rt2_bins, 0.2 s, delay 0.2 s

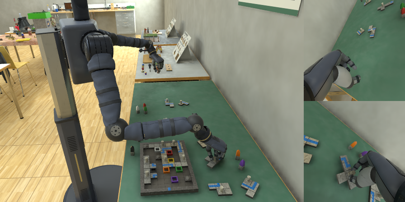R 466 -523 44, 0 0 -100, 92 -40 0, 2, tips 15 35 124, 16 58 125, 6 44 68, -10 40 60, -21 39 54. L 600 399 142, 0 0 -100, -37 93 0, 8, tips 15 -30 124, 15 -64 126, 6 -43 74, -10 -40 66, -21 -39 60. Base. Camera -73 -1124 732, 33 82 -46, 92 -39 -3

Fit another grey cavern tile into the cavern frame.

0 98 151 142 127 128 173 254 128 128 128 128 128 128 128 128 127 128 129 127 128 129 127 128 128 128 128 128 128 233 128 128 128 128 128 128 128 128 128 128 128 128 128 128 128 128 128 128
